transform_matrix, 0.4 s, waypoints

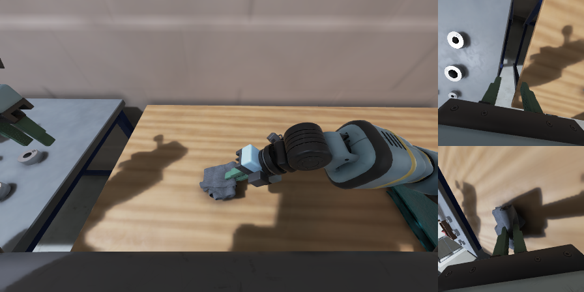R 396 -37 871, 9 61 -78, -12 -77 -62, 10. L 422 414 1004, 1 0 -100, -1 -100 0, 42. Base. Head 0 52. Camera 206 0 1253, 62 0 -78, 0 -100 0
right matrix: 0.989 -0.116 0.092 0.396 -0.148 -0.775 0.615 -0.037 0.000 -0.622 -0.783 0.871; gripper: 0.010
left matrix: 1.000 -0.012 0.012 0.422 -0.012 -1.000 0.003 0.414 0.012 -0.003 -1.000 1.004; gripper: 0.042
base: 0.000 0.000 0.000
head: -0.001 0.901

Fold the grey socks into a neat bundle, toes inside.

right matrix: 0.989 -0.107 0.103 0.394 -0.148 -0.720 0.678 -0.054 0.001 -0.686 -0.727 0.855; gripper: 0.035
left matrix: 1.000 -0.012 0.011 0.422 -0.012 -1.000 0.004 0.414 0.011 -0.004 -1.000 1.004
